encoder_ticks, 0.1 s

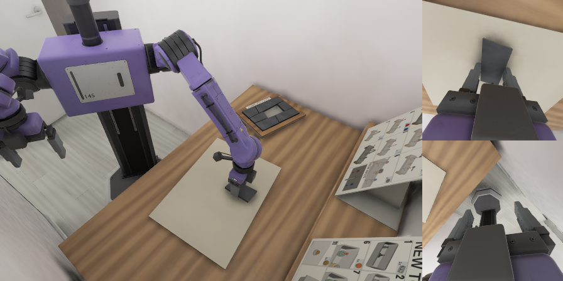R joints 159 26 37 105 -8 -90 68, 447 -155 1073, 0 0 -100, 0 -100 0, 94. L joints 125 -2 -25 87 46 -52 16, 537 389 816, 0 0 -100, 64 -77 0, 51. Torso joints 686. Base. Camera 953 143 1564, -65 21 -73, 30 95 2
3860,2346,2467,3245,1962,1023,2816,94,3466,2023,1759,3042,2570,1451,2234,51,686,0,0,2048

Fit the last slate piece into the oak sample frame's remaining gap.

3862,2347,2467,3246,1962,1024,2817,94,3538,2029,1722,3114,2566,1438,2246,41,686,0,0,2048
